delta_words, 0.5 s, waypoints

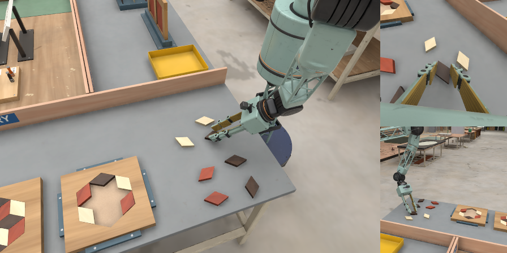R 157 891 732, -66 73 16, 23 0 97, 46. Base. Camera 928, 4 76 65, 100 -5 0

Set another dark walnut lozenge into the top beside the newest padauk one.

R left 5 up 20 near 5 close 10 B500500500
